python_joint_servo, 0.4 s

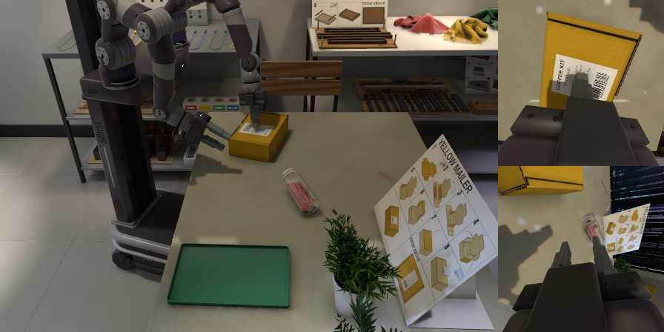R joints 16 18 72 99 -22 -71 -94, 444 -217 870, 87 12 -47, 47 6 88, 40. L joints -23 46 18 90 39 15 -103, 491 -30 846, 17 -25 -95, -99 -4 -16, 0. Torso joints 712. Base. Camera 978 -1354 1628, -30 77 -57, 94 35 -3
right.servo_j([0.277, 0.320, 1.263, 1.736, -0.381, -1.247, -1.644])
right.gripper.move(0.040)
left.servo_j([-0.394, 0.796, 0.308, 1.570, 0.673, 0.264, -1.789])
left.gripper.move(0.000)
torso.move(0.712)
base.move(0.000, 0.000, 0.000)

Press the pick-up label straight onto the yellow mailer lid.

right.servo_j([0.270, 0.321, 1.263, 1.735, -0.368, -1.247, -1.643])
left.servo_j([-0.425, 0.684, 0.490, 1.577, 0.887, 0.202, -1.982])
